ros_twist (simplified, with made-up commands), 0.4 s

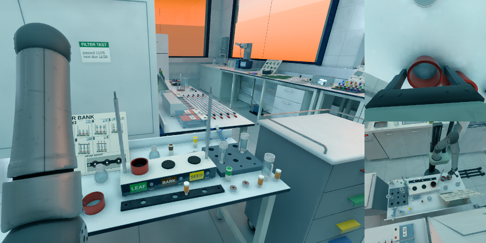R 391 127 20, 0 0 -100, 61 -79 0, 98. Base. Camera -201 -156 569, 90 -25 -36, -26 -97 1

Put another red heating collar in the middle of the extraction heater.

twist: {linear: {x: 0.000, y: 0.000, z: -0.001}, angular: {x: 0.00, y: 0.00, z: 0.00}}
gripper: {position: 0.067}
cmd_vel: {linear: {x: 0.000, y: 0.000}, angular: {z: 0.000}}
